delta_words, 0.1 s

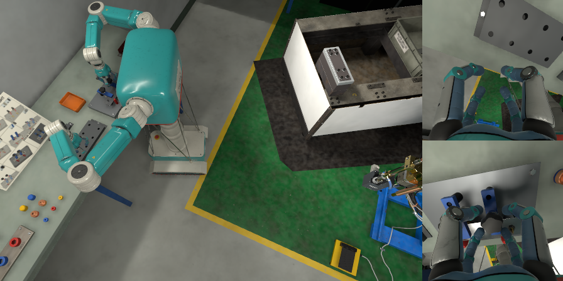R -619 1201 911, 1 100 0, 98 -1 20, 46, tips 0 -29 123, 29 0 123, 0 30 123, -29 0 123. L -670 1160 464, 0 100 1, -69 -1 72, 41, tips 0 27 123, 27 0 123, 0 -27 123, -27 0 123. Base. Camera 1298, -1 92 40, 100 1 0

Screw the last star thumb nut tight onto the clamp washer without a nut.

R down 1 ccw 29 close 1t500500500i500500500m500499500r500500500 L right 0 close 1t500500500i500500500m500501500r501500500 B500500500
